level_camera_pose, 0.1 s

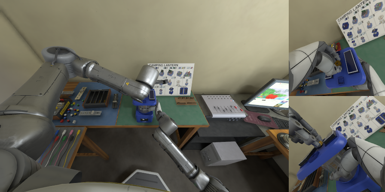R 0 520 433, -87 23 44, 45 0 89, 88, tips 10 -1 134, 25 102 136, 6 103 135, -11 104 131. L 2 428 430, 0 100 0, 25 0 -97, 18, tips 16 -35 134, 25 -69 135, 7 -70 135, -11 -44 69. Base. Head 8 46. Camera 684, 0 72 69, 100 0 0
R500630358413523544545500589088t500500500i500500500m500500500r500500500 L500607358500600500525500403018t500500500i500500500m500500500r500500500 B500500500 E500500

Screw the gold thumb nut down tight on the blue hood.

R500630358413523543545500589073t500524501i499488502m499493500r500495501 L500607358500600500489500401002t501484495i499507498m499509497r500500497
